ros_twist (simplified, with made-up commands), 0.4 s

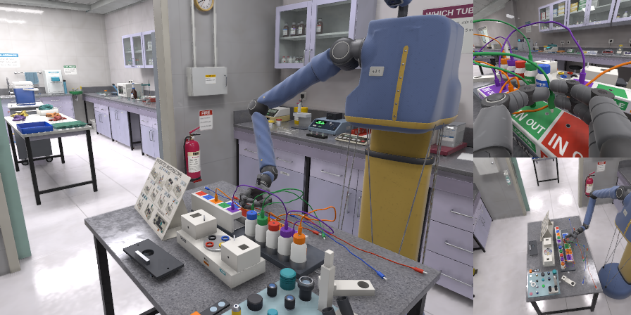R 671 -332 114, 89 45 -5, 45 -89 -4, 2, tips 0 -15 159, 15 5 160, -15 14 161. Base. Camera 1669 499 690, -71 -65 -27, -68 74 -1

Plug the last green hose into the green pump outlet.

twist: {linear: {x: 0.000, y: 0.000, z: 0.000}, angular: {x: 0.00, y: 0.00, z: 0.00}}
gripper: {position: 0.000}
thumb: {thumb_x: 0.000, thumb_y: 0.000, thumb_z: 0.000}
index: {index_x: 0.000, index_y: 0.000, index_z: 0.000}
middle: {middle_x: 0.000, middle_y: 0.000, middle_z: 0.000}
cmd_vel: {linear: {x: 0.000, y: 0.000}, angular: {z: 0.000}}
